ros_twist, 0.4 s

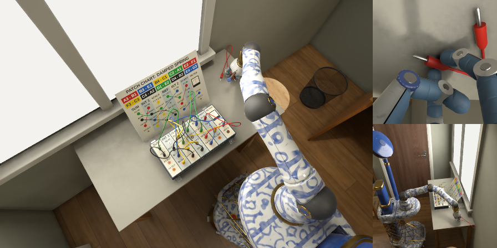R 658 -232 14, 18 -4 -98, 95 -24 18, 25, tips 0 28 102, 14 8 147, -14 8 147. Base. Camera 267 357 995, 30 -22 -93, -58 -82 1

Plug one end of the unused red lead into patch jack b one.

twist: {linear: {x: 0.000, y: 0.001, z: 0.012}, angular: {x: 0.00, y: 0.00, z: 0.00}}
gripper: {position: 0.027}
thumb: {thumb_x: 0.000, thumb_y: 0.000, thumb_z: 0.000}
index: {index_x: 0.000, index_y: 0.000, index_z: 0.000}
middle: {middle_x: 0.000, middle_y: 0.000, middle_z: 0.000}
cmd_vel: {linear: {x: 0.000, y: 0.000}, angular: {z: 0.000}}
